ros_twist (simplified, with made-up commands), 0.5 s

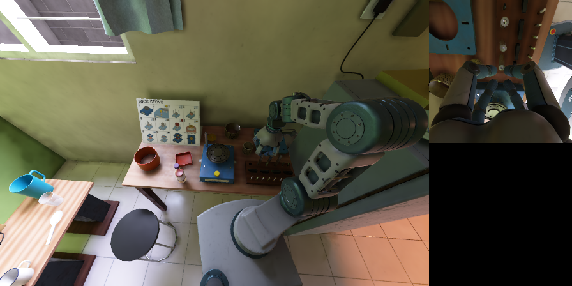R 384 -172 161, 0 0 -100, -55 84 0, 27, tips 0 -23 157, 23 0 158, 0 23 157, -22 0 157. Base. Head -11 52. Camera 13 148 773, 60 -12 -79, -19 -98 0

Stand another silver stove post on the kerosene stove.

twist: {linear: {x: -0.007, y: -0.012, z: -0.128}, angular: {x: 0.00, y: 0.01, z: 0.13}}
gripper: {position: 0.027}
thumb: {thumb_x: 0.000, thumb_y: 0.000, thumb_z: 0.000}
index: {index_x: 0.000, index_y: 0.000, index_z: 0.000}
middle: {middle_x: 0.000, middle_y: 0.000, middle_z: 0.000}
ring: {ring_x: 0.000, ring_y: 0.000, ring_z: 0.000}
cmd_vel: {linear: {x: 0.000, y: 0.000}, angular: {z: 0.000}}
head: {pan: 0.00, tilt: 0.00}
